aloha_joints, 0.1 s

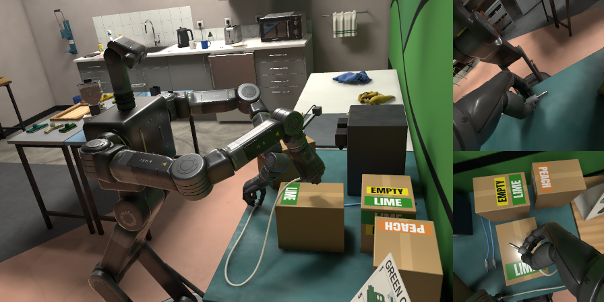R joints 86 12 -70 62 73 -86 90, 597 0 256, -21 57 -79, 73 -45 -52, 11, tips 14 31 124, 23 57 125, 5 58 125, -11 43 56, -22 42 51. L joints 90 26 -125 86 -57 79 51, 354 176 19, 0 8 -100, 100 5 1, 12, tips 14 -31 124, 24 -59 125, 6 -58 125, -10 -41 58, -22 -41 52. Torso joints 371. Base. Camera 764 -1074 857, -34 84 -42, 94 31 -13
[1.569, 0.454, -2.190, 1.499, -0.996, 1.379, 0.890, 0.13, 0.014, -0.031, 0.124, 0.024, -0.059, 0.125, 0.006, -0.058, 0.125, -0.010, -0.041, 0.058, -0.022, -0.041, 0.052, 1.506, 0.218, -1.216, 1.077, 1.274, -1.509, 1.577, 0.12, 0.014, 0.031, 0.124, 0.023, 0.057, 0.125, 0.005, 0.058, 0.125, -0.011, 0.043, 0.056, -0.022, 0.042, 0.051, 0.371, 0.000, 0.000, 0.000]

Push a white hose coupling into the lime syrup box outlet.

[1.572, 0.456, -2.190, 1.501, -0.996, 1.380, 0.890, 0.00, 0.018, -0.055, 0.115, 0.022, -0.047, 0.121, 0.005, -0.048, 0.120, -0.010, -0.042, 0.056, -0.021, -0.041, 0.052, 1.507, 0.216, -1.216, 1.075, 1.274, -1.510, 1.576, 0.00, 0.016, 0.055, 0.115, 0.022, 0.049, 0.122, 0.006, 0.044, 0.117, -0.011, 0.043, 0.056, -0.022, 0.042, 0.051, 0.371, 0.000, 0.000, 0.000]
